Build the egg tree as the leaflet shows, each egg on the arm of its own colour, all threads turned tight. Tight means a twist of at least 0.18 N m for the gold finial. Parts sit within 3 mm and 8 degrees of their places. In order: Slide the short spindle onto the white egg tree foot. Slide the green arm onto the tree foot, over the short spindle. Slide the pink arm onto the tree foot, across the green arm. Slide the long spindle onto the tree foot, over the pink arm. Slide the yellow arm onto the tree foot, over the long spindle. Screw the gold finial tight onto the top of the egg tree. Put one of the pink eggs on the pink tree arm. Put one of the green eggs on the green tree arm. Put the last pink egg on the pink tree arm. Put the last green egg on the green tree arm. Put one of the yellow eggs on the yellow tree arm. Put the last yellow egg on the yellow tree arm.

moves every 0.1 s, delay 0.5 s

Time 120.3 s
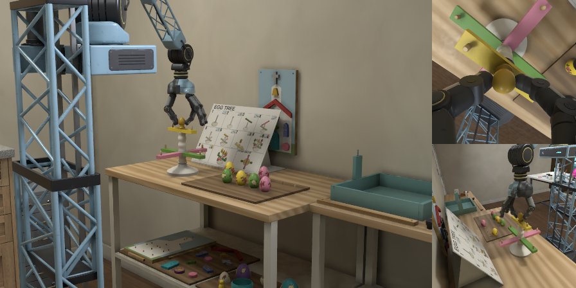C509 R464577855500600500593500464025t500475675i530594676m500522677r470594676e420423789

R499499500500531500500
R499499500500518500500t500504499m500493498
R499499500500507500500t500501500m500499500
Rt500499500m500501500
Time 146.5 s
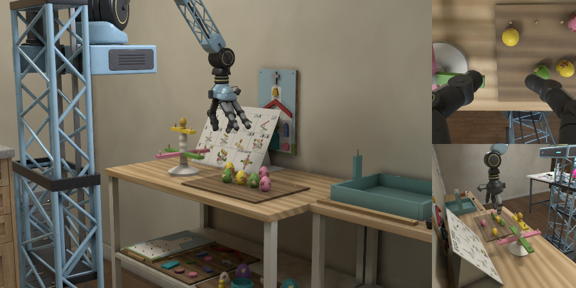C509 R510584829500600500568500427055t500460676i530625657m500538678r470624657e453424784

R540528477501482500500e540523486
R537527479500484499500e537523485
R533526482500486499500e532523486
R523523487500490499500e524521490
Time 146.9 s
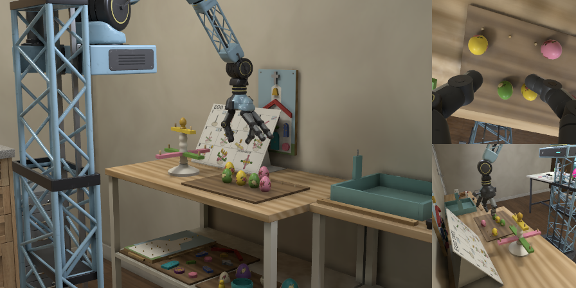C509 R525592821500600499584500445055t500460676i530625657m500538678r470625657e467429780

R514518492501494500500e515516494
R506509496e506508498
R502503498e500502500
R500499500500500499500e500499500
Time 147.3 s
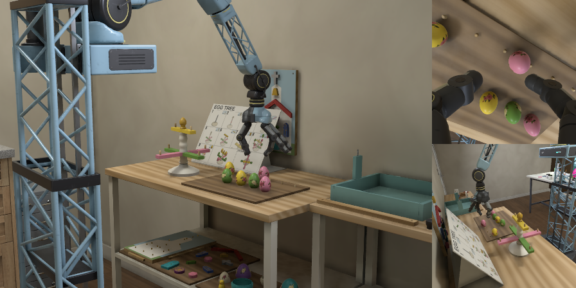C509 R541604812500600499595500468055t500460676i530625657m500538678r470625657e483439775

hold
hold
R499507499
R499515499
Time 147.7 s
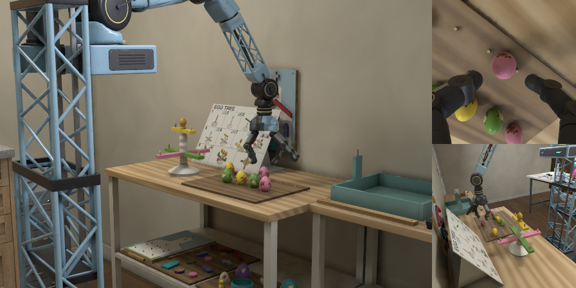C509 R546610809499600500597501476055t500460676i530625657m500538678r470625657e490446772

R499523499
R500525500
R499525499
R500519500t500502500m500498500
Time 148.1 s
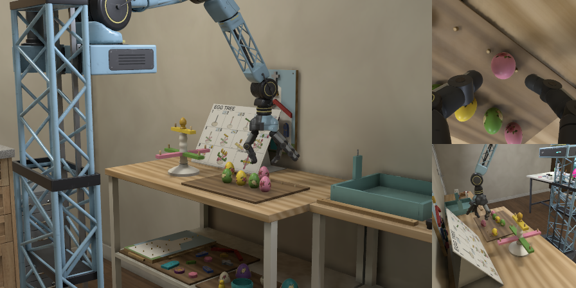C509 R547610809500600500597500476055t500460676i530625657m500538678r470625657e490446772

R500512500t500505500m500495500
R500506500
Rt500505500m500495500
Rt500505500m500495500
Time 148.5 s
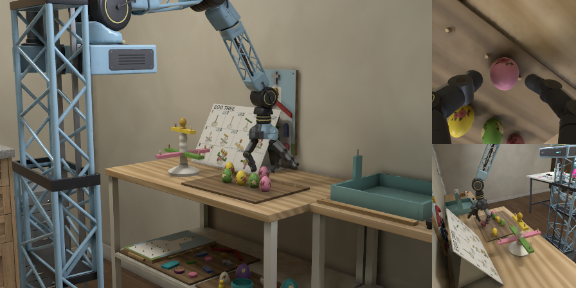C509 R546620809500600500597500476055t500460676i530625657m500538678r470625657e492453773

Rt500502500m500499500
Rt500505499i500498501m500493499r500498501
Rt500511497i500495505m500485496r500494505
Rt500512497i500493506m500483495r500493506
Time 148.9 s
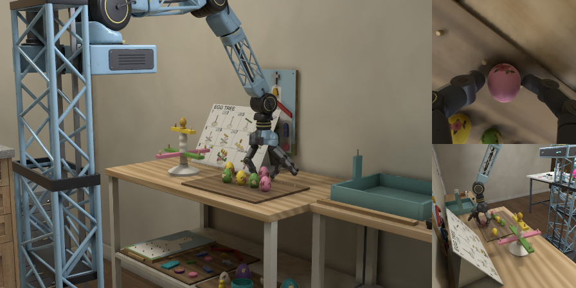C509 R546624809500600500597500476047t500464676i530625657m500534678r470625657e493458773

Ri500492506r500492506
R500498500t500509498i500492506m500487497r500492506
R500490501t500508498i500492506m500489497r500492506
R498481502t500507498i500492505m500490497r500492505
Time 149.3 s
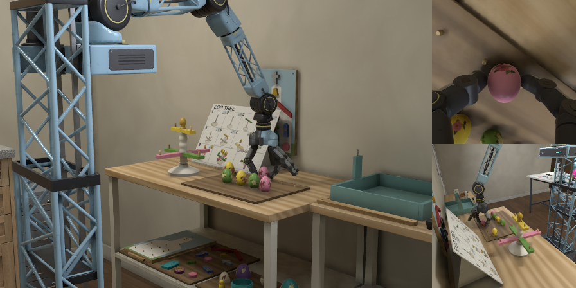C509 R546624809500600500597500476040t500467676i530623658m500530678r470623658e493458773

R490473509500501500500t500506499i500492505m500490498r500492505
R480469518500503500500i500492505m500491498r500492505
R472470528500504500500t500505499i500492505r500492505
R467473532499504500500i500492505m500492498r500492505
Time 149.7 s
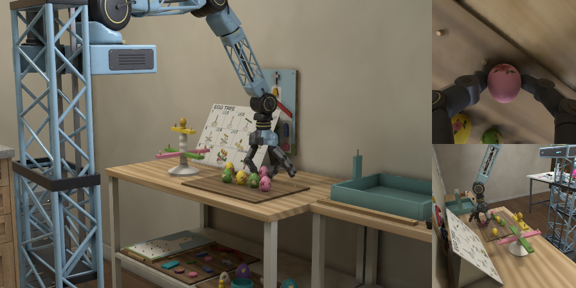C509 R546624809500600500597500476037t500469675i530614665m500529678r470614665e493458773

R465477534499504501500i500495503r500495502
R464480535500504501500t500504499i500498500m500493498r500499500
R464482536500504500500i500501499
R463483536500504500500r500503499
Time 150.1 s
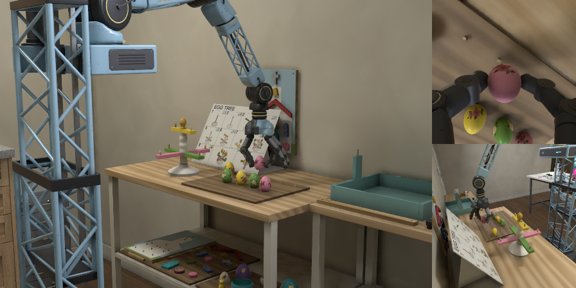C509 R541613814500600501596500473038t500469676i530605671m500530678r470605671e488449775

R462485536500505500500i500503499r500503499
R462486537500505500500
R463487537500504500500
R462488537500504500500
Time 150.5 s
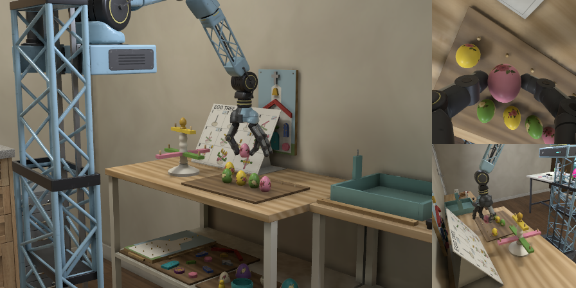C509 R526603828500600500595500467038t500469676i530599675m500530678r470599674e474442781

R462489537500505500500
R462491536500505501500
R464495535501504501500
R468499532501503500500
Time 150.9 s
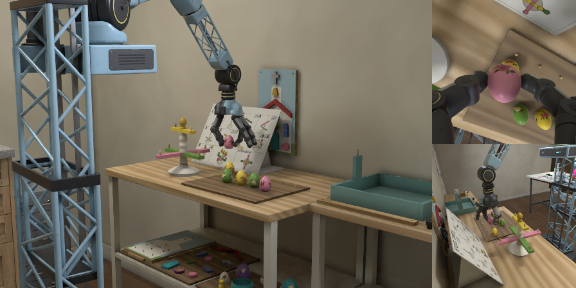C509 R509597845500600500592500460038t500468676i530602673m500530678r470602673e456440788

R476503523500503500500
R485506515
R493506506
R499502502501500500500
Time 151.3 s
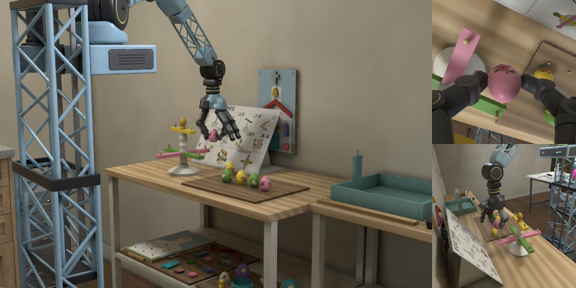C509 R495593859500600500589500455038t500468676i530602673m500530678r470602673e447442792

hold
R500499499
R501500501
R503502506
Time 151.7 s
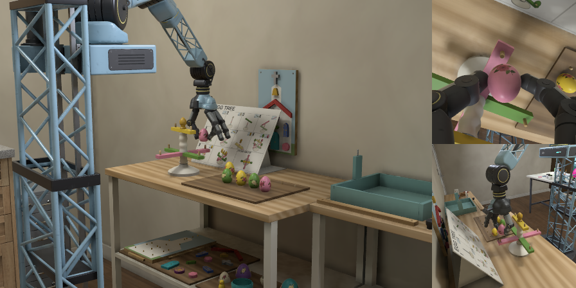C509 R486595867500600499588500452038t500468676i530602673m500530678r470602673e439448795

R506505511
R505509511
R503511506
R500509501
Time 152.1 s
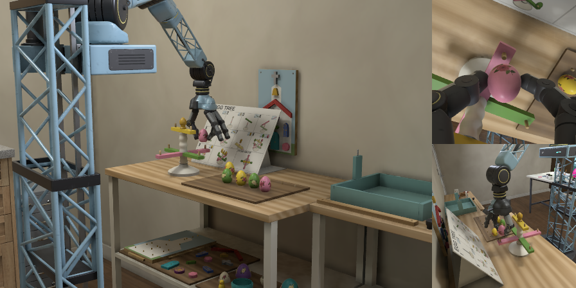C509 R486595868500600500588500452038t500468676i530602673m500530678r470602673e439448795

R500507500
R500506500
R500508500
R500508500
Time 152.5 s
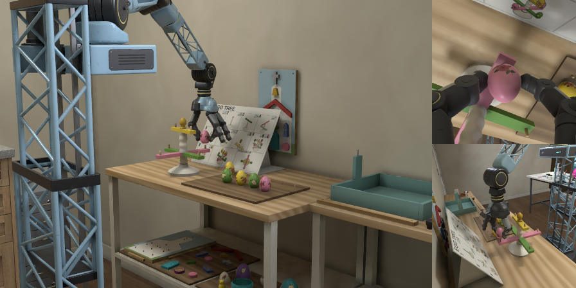C509 R488598871500600500588500452038t500468676i530602673m500530678r470602673e441453795

R500507500
hold
R500501499
hold
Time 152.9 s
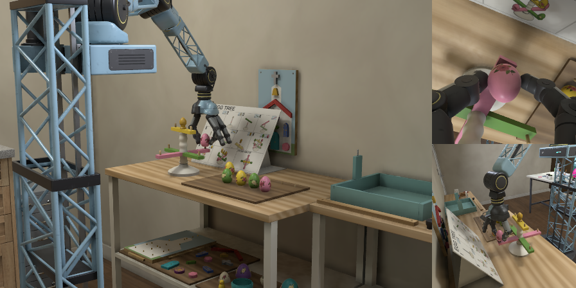C509 R488601872500600500588500452038t500468676i530602673m500530678r470602673e441457796

hold
R500499500t500503500m500494499
R500498500t500501500m500498500
Rt500499500m500501500
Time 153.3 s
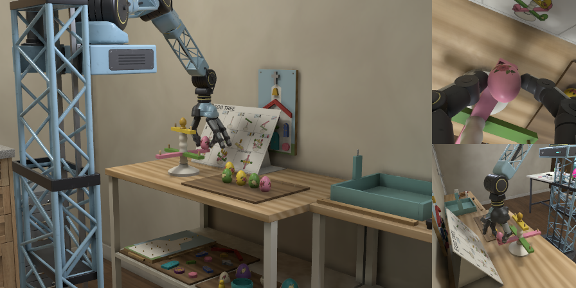C509 R488604872500600500588500452038t500468676i530602673m500530678r470602673e442459796

hold
R500499500t500499500m500501500
Rt500499500m500501500
Rt500497500m500503500
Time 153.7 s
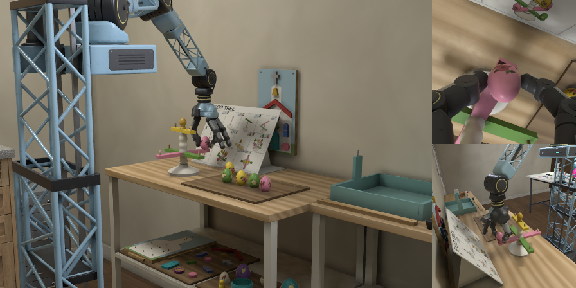C509 R488604872500600500588500452039t500468676i530602673m500530678r470602673e442459796

R500499499t500493500i500507495m500506500r500507496
Ri500515490m500506500r500514490
Ri500516489r500515490
Ri500514490r500514490
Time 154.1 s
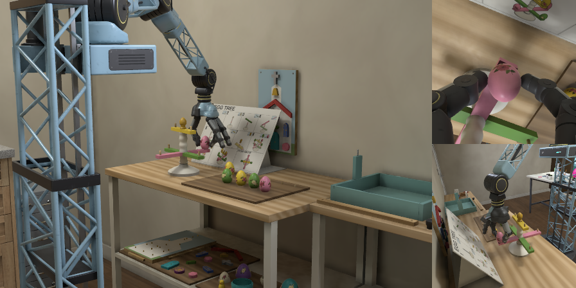C509 R488603872500600500588500452041t500467676i530602673m500531678r470602673e442459796

R500498500i500510492r500510492
R500491500r500506495
R500480499
R501467497i500502498r500502498e493473497
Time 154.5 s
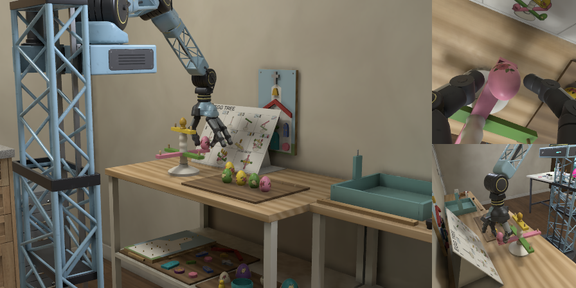C509 R488603872500600500588500452053t500461676i530614665m500537678r470613666e442458796

R502459493500499500500
R506462479500496500500
R512472462499492500500r500504497
R516487450499490500500
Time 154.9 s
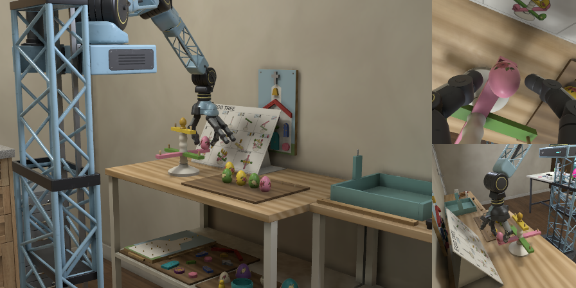C509 R488601872500600500588500452055t500460676i530623658m500538678r470623658e442457796

R516498448499489500500r500503497
R515508448499489500500
R515512449499490500500
R516516448499490500500
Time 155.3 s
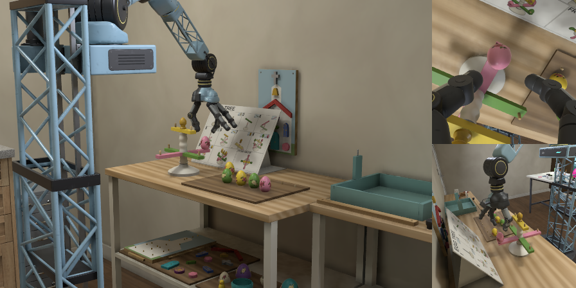C509 R489586866500600501589500455055t500460676i530624657m500538678r470621660e440443793

R515518449499490501500
R514520450500490501500
R515522451500490500500
R514524451499490500500
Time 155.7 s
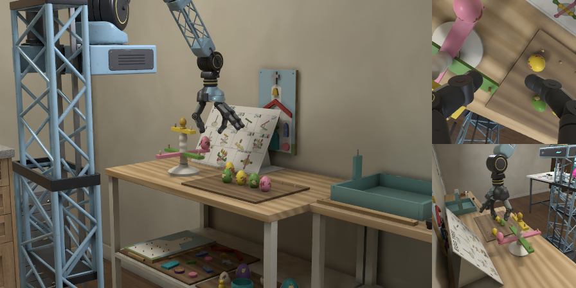C509 R496586842501600500596500471055t500460676i530624657m500538678r470625657e449426786

R513526453499491500500
R513527457500492500500
R512526462500493500500
R508523473500494500500
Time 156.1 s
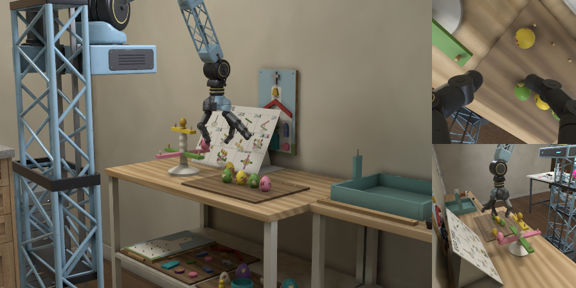C509 R502593824500600500599500484055t500460676i530624657m500538678r470625657e459424782

R504518485
R502510493
hold
R500500499500500500500
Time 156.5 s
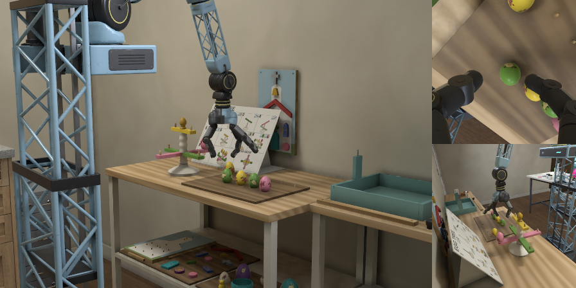C509 R507604805500600500600500497055t500460676i530624657m500538678r470625657e473426776

hold
hold
hold
R500500500
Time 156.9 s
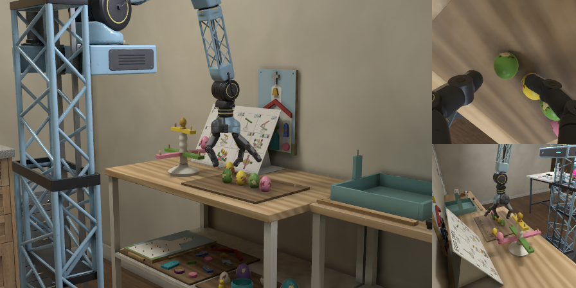C509 R509610799500600500600500501055t500460676i530624657m500538678r470625657e481431773

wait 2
R501507500
R502514500
R502522500
R502525501
R501525500
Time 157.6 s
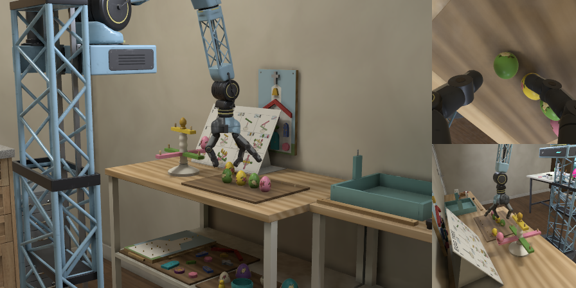C509 R509610799500600500600500501055t500460676i530624657m500538678r470625657e481431774

R501519500t500502500m500498500
R500512500t500505500m500495500
R499506500
Rt500505500m500495500
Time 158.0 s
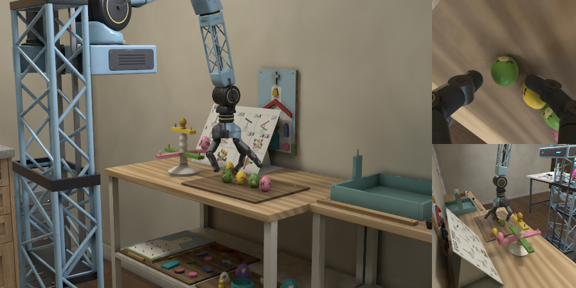C509 R509617799500600500600500501055t500460676i530624657m500538678r470625657e482436774

R500500500t500506500m500495500
Rt500503499i500500501m500495499r500499501
Rt500509498i500496504m500487497r500495505
R500498500t500501500i500500501m500499500r500501500
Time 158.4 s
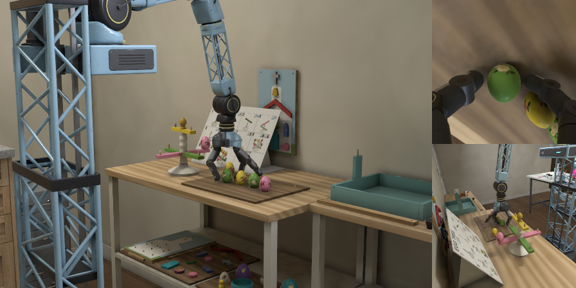C509 R510624799500600500600500501050t500462676i530624657m500535678r470625657e484444776

R500490500500499500500t500504499i500498501m500495499r500499501
R499480501500497500500t500507499i500496503m500491498r500497503
R494467507500495500500t500508498i500492507m500489497r500491507
R488458513500493500500i500493506r500490508
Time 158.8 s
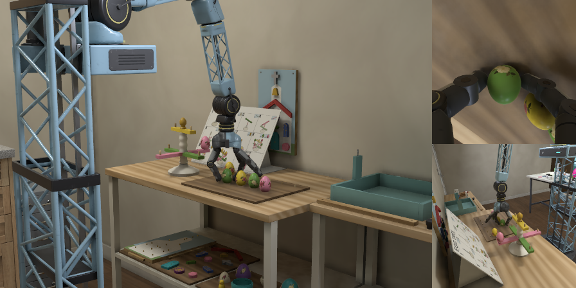C509 R509625799500600500600500501039t500467676i530624657m500529678r470624658e484444776

R483453520500492500500t500506499i500495504m500491498
R480453523499493500500t500505499i500496503m500492498r500492506
R478455526499494500500t500504499m500493498r500496503
R476457528499495500500i500500499m500494498r500499500
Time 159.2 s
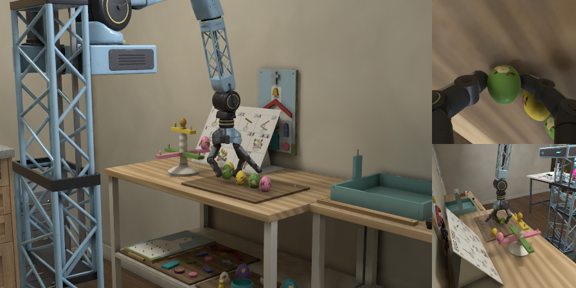C509 R509617800500600500600500505037t500469676i530616665m500529678r470619662e482437775

R475459530500496500500t500503499i500502499r500503498
R474460532500496500500i500503498m500495499
R473463533499496500500t500504499i500505496m500494499r500499500
R471465534499496501500t500505499i500504497m500493498r500500499
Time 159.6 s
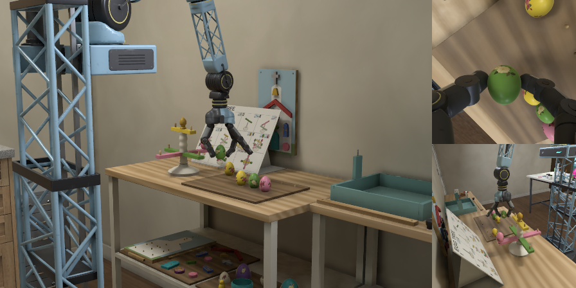C509 R502600808500600500599500514037t500469676i530611668m500529678r470611668e474425775

R469468535500496501500i500501499m500492498r500499500
R470469536500496500500r500495503
R469472538500497500500i500501499r500492505
R467475540500497500500r500492505
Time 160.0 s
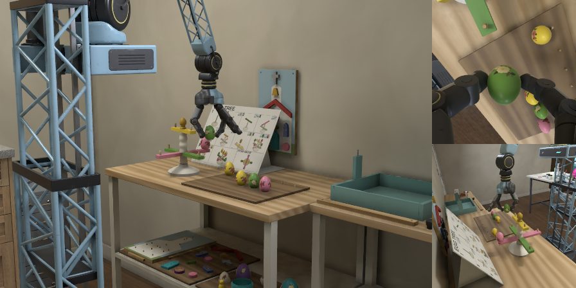C509 R490581823501600500598499521038t500468676i530611668m500530678r470612667e455411776

R466480541500497500500
R466483541500496500500
R466489542500497500500t500504499i500505496m500493498
R466496543500497500500i500506496
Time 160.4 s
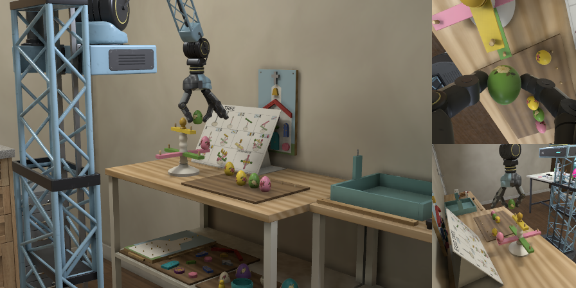C509 R479570836500600500597500526038t500469676i530609670m500529678r470609669e446407777

R467507543501497500500
R469519540501497500500
R476534532501498500500
R484545524501498500500
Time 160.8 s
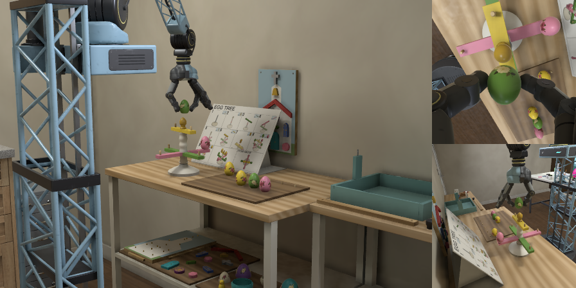C509 R465562853500600500595500531038t500469676i530606671m500529678r470603673e434407779

R492552514
R497551507501499501500
R500542502
R501531500501500500500
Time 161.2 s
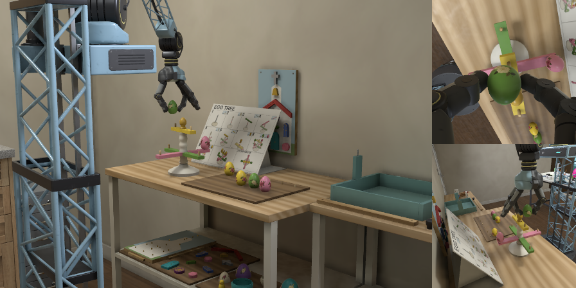C509 R452566870500600499594500534038t500468676i530612668m500529678r470603673e426417786

R501516499
hold
R501500499
hold
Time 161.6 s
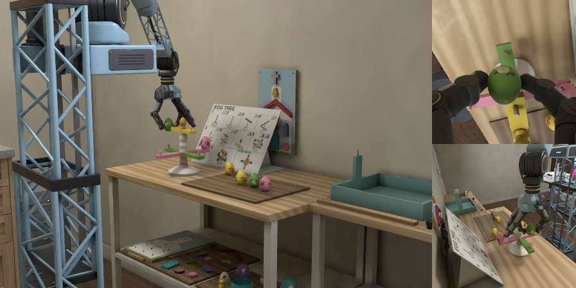C509 R448587875500600499593501536038t500468676i530612667m500529678r470603673e425436793

hold
hold
R499506503
R498513507
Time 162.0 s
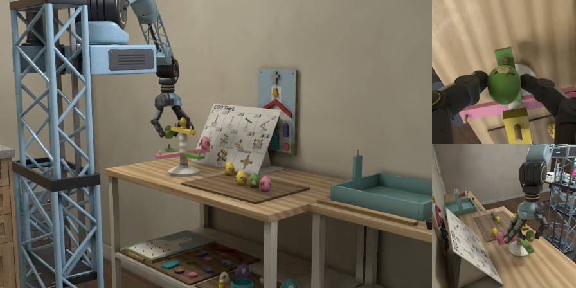C509 R448593875500600500593500536038t500468676i530612667m500529678r470603673e426442795

R498517506
R499514503
R500511500
R500507499
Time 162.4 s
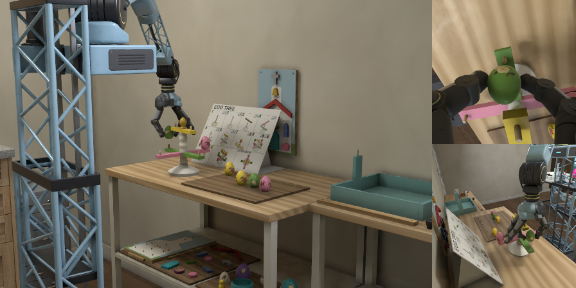C509 R448593875500600500593500536038t500468676i530612667m500529678r470603673e426442795

R500507499
R500508500
R500508500
R501506500
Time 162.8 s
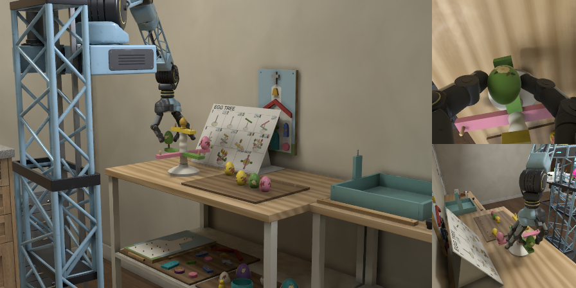C509 R448599877500600500593500536038t500468676i530612667m500529678r470603673e426449796

R500503500
hold
R500500500
hold
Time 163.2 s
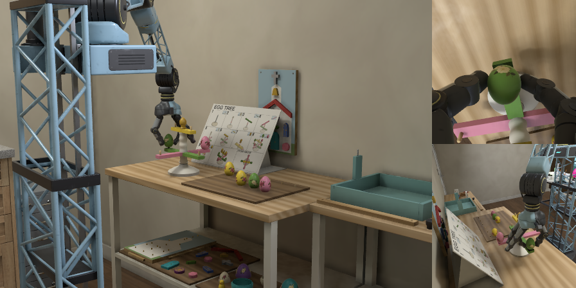C509 R448603877500600500593500536038t500468676i530612667m500529678r470603673e426452797

Rm500495499r500499500
R500499499t500501500m500498500
Rt500499500m500501500r500501500
Rr500501500
R500499500t500499500m500501500
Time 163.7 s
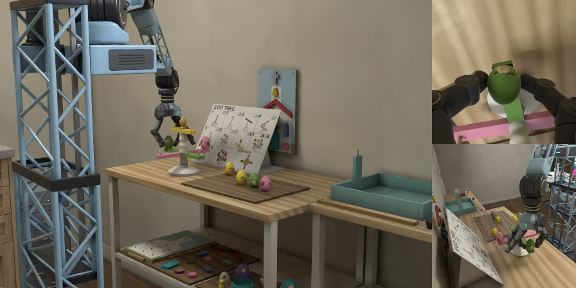C509 R447604877500600500593500536038t500468676i530612667m500529678r470603673e426453797

R500498500t500499500
Rt500496500m500503500
Rt500493500i500504497m500507500r500507496
Ri500507494r500514491
Ri500506495r500514490
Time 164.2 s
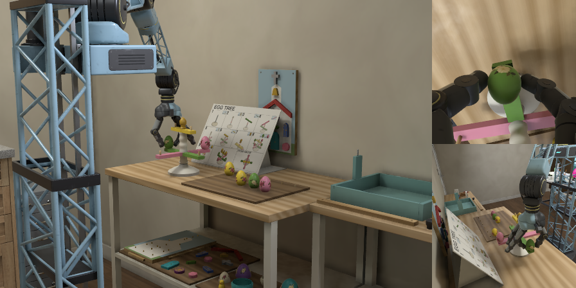C509 R448604877500600500593500536041t500467676i530612667m500531678r470603673e426453797

Ri500505496r500511492
R500498500i500506495r500509492
R501490500i500505496r500507494
R501479499i500505496
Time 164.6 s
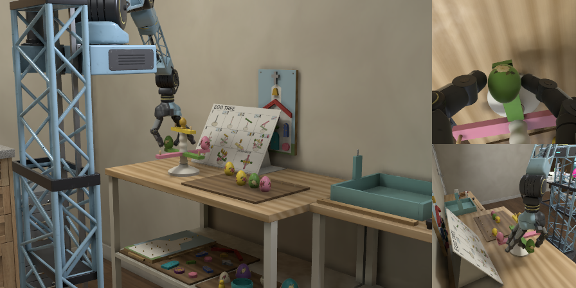C509 R447604877500600500593500536046t500464676i530613667m500534678r470604672e426453797

R501464499i500505496r500505496
R501454497i500505496
R506448493i500504496e496456488
R511448486
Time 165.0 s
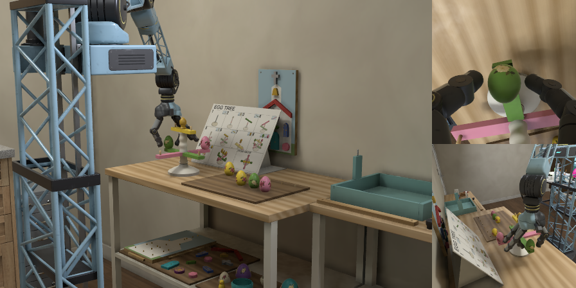C509 R448603877500600500593500536055t500460676i530617664m500538678r470621661e426453797

R519453477i500503497
R526460470
R532471463i500503497
R534480460i500504496
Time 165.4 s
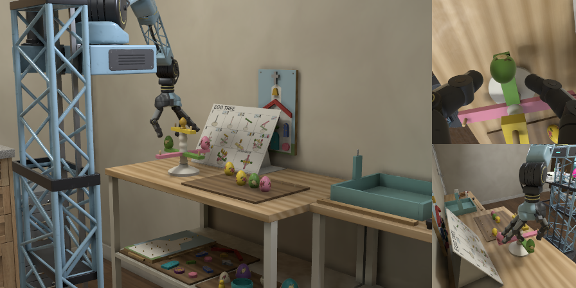C509 R448590877500600500593500536055t500460676i530622659m500538678r470623659e426442795

R536489457
R537495456
R537501455
R537505456
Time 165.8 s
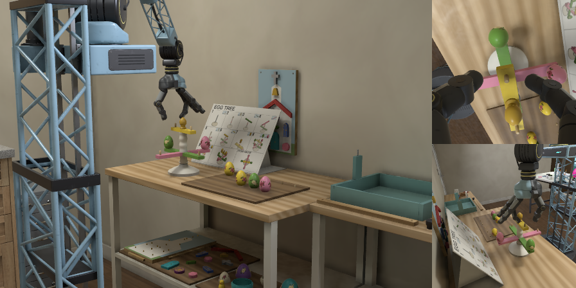C509 R455571869500600501593499536055t500460676i530622660m500538678r470625657e428422788

R537508457
R537510457
R537513457
R536515457
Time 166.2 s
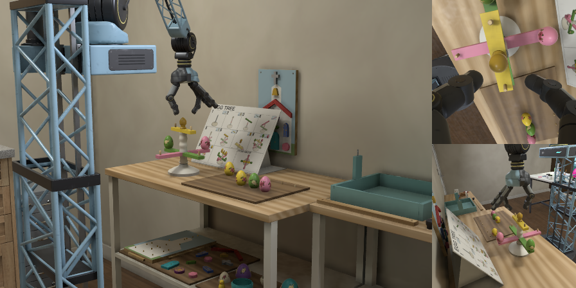C509 R469565852500600501593500536055t500460676i530621660m500538678r470625657e437410780

R535516458
R535517458
R535518458
R535520458
